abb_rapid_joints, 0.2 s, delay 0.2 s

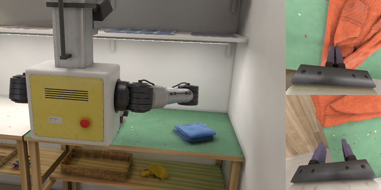R joints 77 35 -92 136 67 -86 11, 346 -80 889, 14 11 -98, 99 0 14, 46. L joints 73 27 -89 92 75 -84 70, 534 91 823, 0 0 -100, 7 -100 0, 2. Torso joints 356. Base. Camera -984 -388 1456, 95 13 -29, 14 -99 3
T_ROB_R: MoveAbsJ [77.5,35.1,-92.4,136.3,66.9,-86.4,11.2], vmax, fine, tool0;
T_ROB_R: g_MoveTo 46.3;
T_ROB_L: MoveAbsJ [73.4,26.6,-88.7,91.9,75.1,-84.5,69.8], vmax, fine, tool0;
T_ROB_L: g_MoveTo 2.2;
Set_torso [356.1];
Set_base [0.0,0.0,0.0];

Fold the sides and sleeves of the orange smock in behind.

T_ROB_R: MoveAbsJ [77.4,35.0,-92.4,136.3,66.9,-86.4,11.3], vmax, fine, tool0;
T_ROB_L: MoveAbsJ [73.2,27.8,-88.6,92.9,74.9,-84.3,69.6], vmax, fine, tool0;
T_ROB_L: g_MoveTo 0.0;
Set_base [0.0,0.2,0.0];
